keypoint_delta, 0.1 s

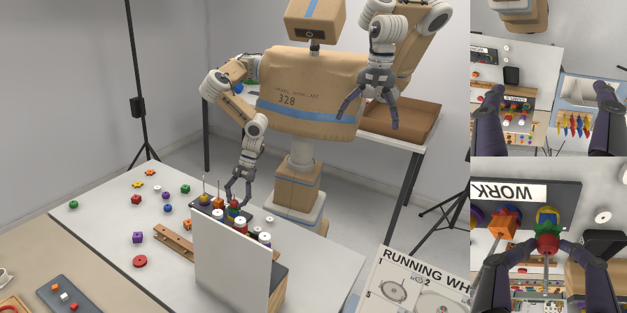R 9 742 963, -27 90 -35, 80 1 -60, 28, tips 0 -24 146, 0 21 146. L 369 346 827, -1 100 -2, 90 0 -44, 126, tips 0 75 146, 0 -74 147. Base. Camera 1630, 1 49 87, 100 -1 0

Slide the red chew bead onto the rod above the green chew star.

R500503500512500491488499509t500510497i500485495 L500500500 B500500500
